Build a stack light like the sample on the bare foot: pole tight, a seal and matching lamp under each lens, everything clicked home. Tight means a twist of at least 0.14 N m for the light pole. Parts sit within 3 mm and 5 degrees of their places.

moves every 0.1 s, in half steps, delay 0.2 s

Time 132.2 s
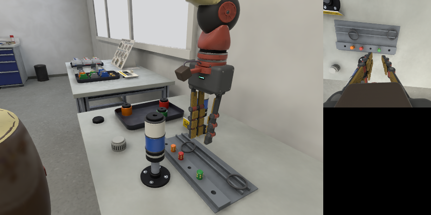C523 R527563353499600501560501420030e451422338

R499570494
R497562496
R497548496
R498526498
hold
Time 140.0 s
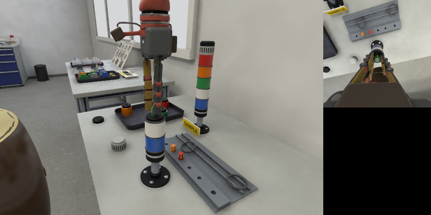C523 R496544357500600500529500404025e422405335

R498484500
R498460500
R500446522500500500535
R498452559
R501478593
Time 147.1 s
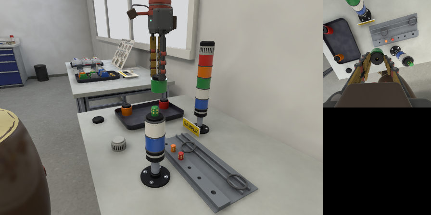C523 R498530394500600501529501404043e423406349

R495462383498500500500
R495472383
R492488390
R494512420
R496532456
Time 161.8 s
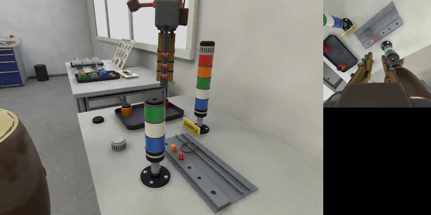C523 R503530373498600504489503401030e422404339

R519552525496510499500
R516562523
R514570522
R509572519502500498500
R507574515
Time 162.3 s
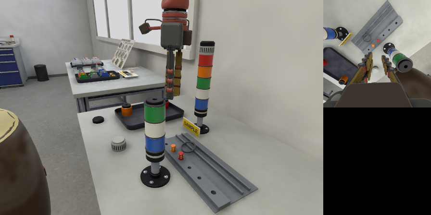C523 R508544379499600499479499402030e433411346

R506574511
R506576509
R503576506
R501574504
R498574502
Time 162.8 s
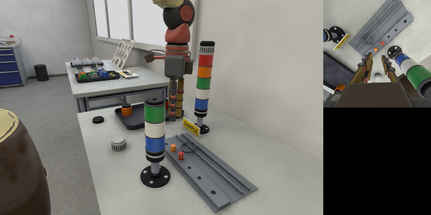C523 R510564383499600499479499402030e444421352

R498574502
R498568500
R498554500
R498528500
hold
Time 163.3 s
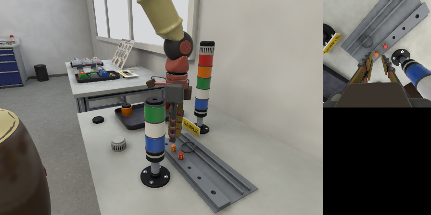C523 R511581383499600500479499402030e451429355

hold
hold
hold
R498512500
R498526502
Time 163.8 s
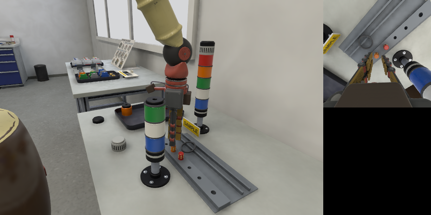C523 R511583383500600500479500402030e453432356

R496534503
R498528502
R498516500
hold
hold
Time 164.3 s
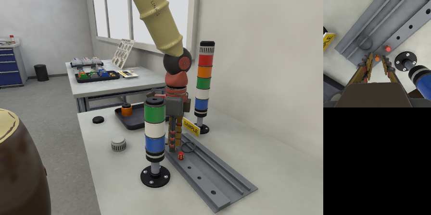C523 R511590384500600500479500402030e455436357

R498496498500500500470
hold
hold
hold
hold
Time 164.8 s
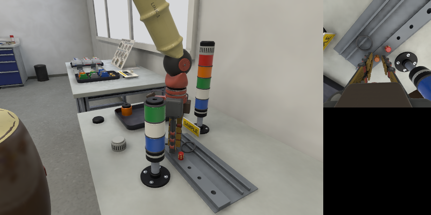C523 R511591384500600500479500402030e456436357

hold
hold
hold
hold
hold
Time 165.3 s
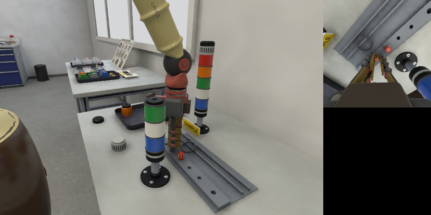C523 R511591384500600500479500402016e456436357

R498492500
R498472500
R498446500
R498416498
R495396497
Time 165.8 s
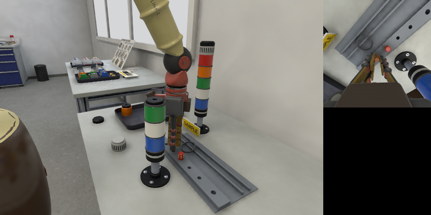C523 R511586384500600500479500402015e454433357

R495384495
R495382493
R492382487
R489382484
R486382478
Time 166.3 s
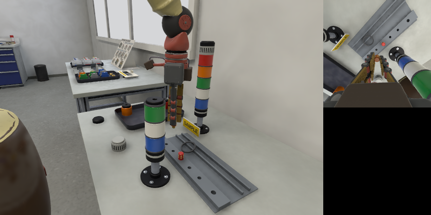C523 R510559382501600500479500402015e441418350

R483386473
R480396465
R476408460500498502500
R477430461500490502500
R478450465498478502500
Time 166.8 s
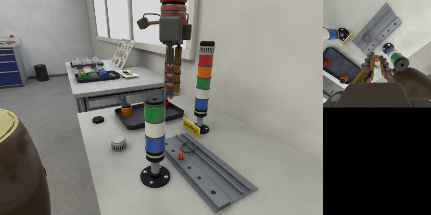C523 R506533375500600501479501402015e425405341

R480464467498468500500
R480470465498464500500
R479476463500462500500
R477482461500462500500
R474490458500462500500
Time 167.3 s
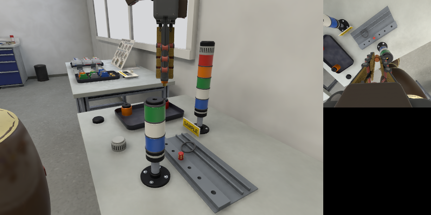C523 R501524366500600500505500400015e416401336

R474498458500464500500
R480516467498476500500
R486530480498488500500
R493524493
R498508498
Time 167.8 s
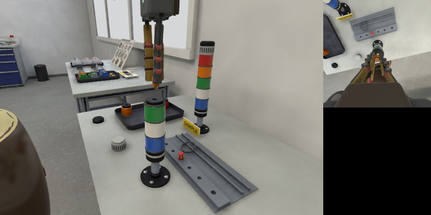C523 R496525358500600500529500404015e412400332

hold
hold
R496508499
R496520499
R496528499
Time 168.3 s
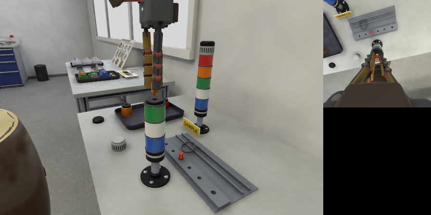C523 R496528357500600500530500405015e413400333

R498526498
R498524498
R496524499
R496526499
hold
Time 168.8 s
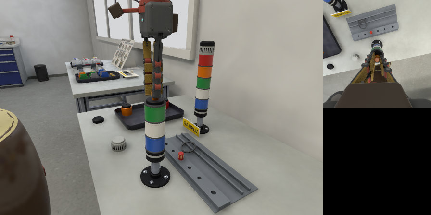C523 R496533357501600500530500405015e416402333

hold
hold
hold
R496508499
R496494499
R498492498
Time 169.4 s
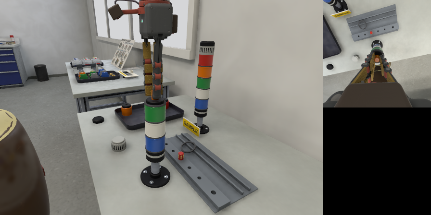C523 R496533357501600500530500405015e416402334

hold
hold
R496492499
hold
hold
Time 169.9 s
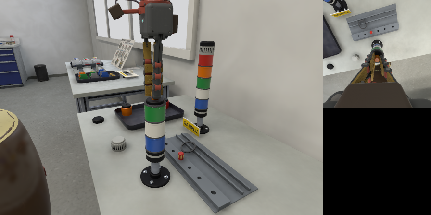C523 R496533357500600500530500405015e416402333

R498492498500500500510
hold
hold
hold
hold
hold
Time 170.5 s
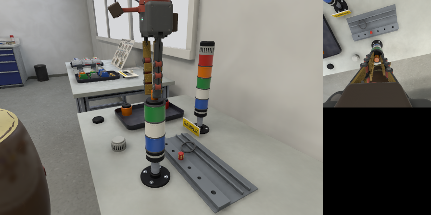C523 R496532357500600500530500405024e415401333

R496494501
R496472501
R495450507500500500535
R484448535
R470464570
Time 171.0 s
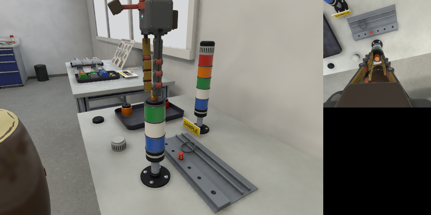C523 R496530357500600500530500405026e414401333

R460492597
R458516605
R458534605
R460540605
R460544603
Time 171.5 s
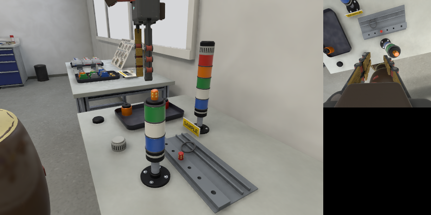C523 R487528380500600499530499405052e411400339

R457548599
R457550599
R459550599
R461552598
R461552598
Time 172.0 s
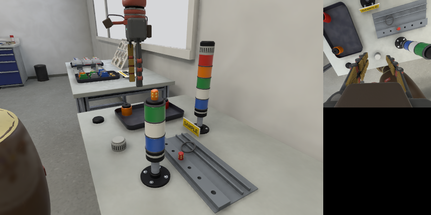C523 R479538403500600499530499405061e415404349

R461552598
R461552598
R461554598
R461552598
R463552598
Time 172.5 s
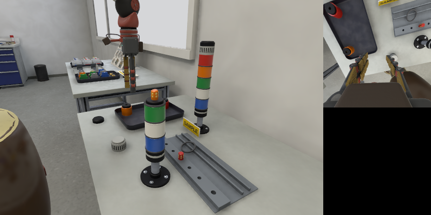C523 R468553431500600499530499405061e420414370

R463552598
R463554598
R462552596
R465554590
R469558577
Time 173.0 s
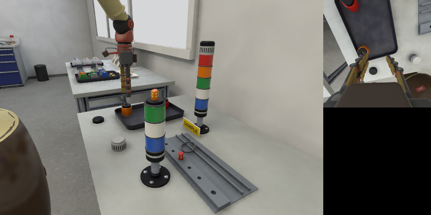C523 R459565453500600499530499405061e420424385

R480558548
R492552522
R499532504
hold
hold
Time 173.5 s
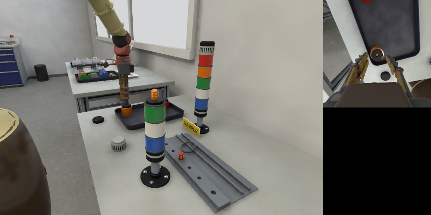C523 R454580468500600499530499405061e421438399

hold
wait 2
R502498498
R504498497
R505498495
R503496495
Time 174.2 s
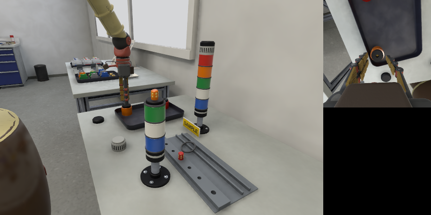C523 R454580468500600500530500405061e421438399

hold
hold
hold
R500506500
R502516500
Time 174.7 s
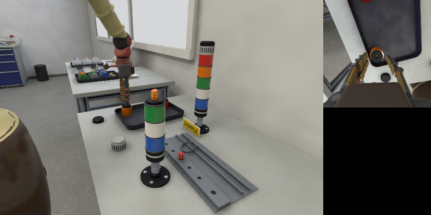C523 R455580467500600500530500405061e421438399

R502524498
R502520498
R500510498
hold
hold
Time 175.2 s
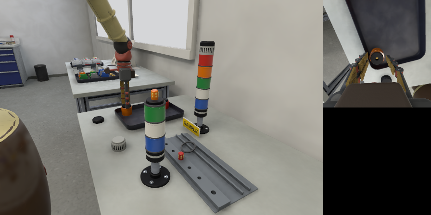C523 R455585468500600500530500405061e422441401

R499496496500500500460
R500496498500500500460
R500496498500500500460
hold
hold
R501496496500500500460
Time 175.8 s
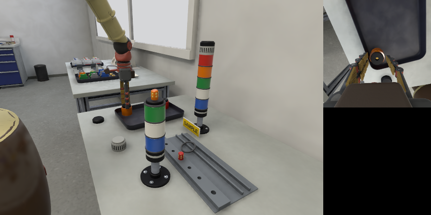C523 R455585468500600500530500405058e422441401

R502496498500500500460
R500496498500500500490
R500496498500500500490
R499496496500500500490
R499494496
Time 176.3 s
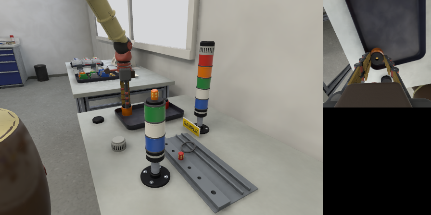C523 R455585468500600500530500405043e422441401

R501474496
R503450493
R508422478
R515410457
R524414433
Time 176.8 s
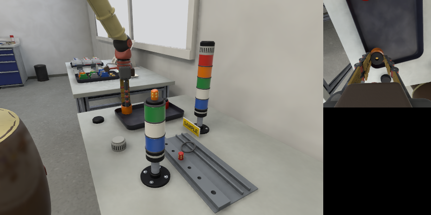C523 R455581467500600500530500405043e421438399

R531426415
R536436406
R536436406
R536434406
R534434407
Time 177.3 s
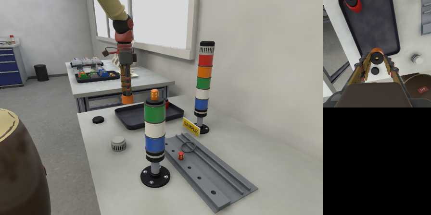C523 R461562451500600501530501405043e420423383

R536434406
R536436404
R536436406
R536436406
R536434406
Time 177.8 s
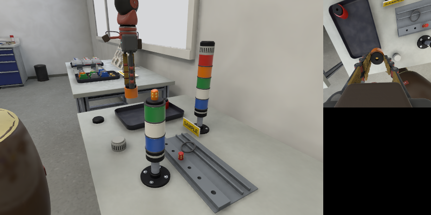C523 R470545426500600501530501405043e417409361

R536434404
R534436405
R534436405
R536436406
R538438404
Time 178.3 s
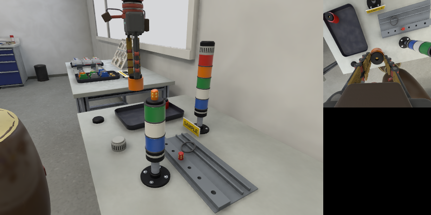C523 R478531405500600501530501405043e412403348

R538442404498500500500
R537444402
R537448400
R538454398
R538468398
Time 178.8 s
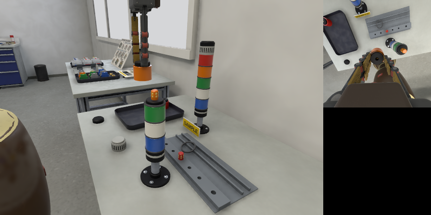C523 R487517382500600501530501405043e406398337

R537486402
R524512431
R513530461
R503528485
R499510496
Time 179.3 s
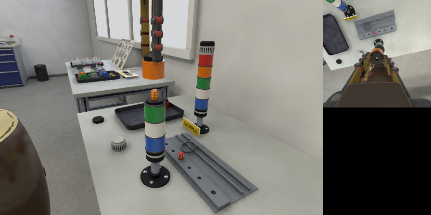C523 R496511359499600501530501405043e406397331

hold
hold
hold
hold
hold
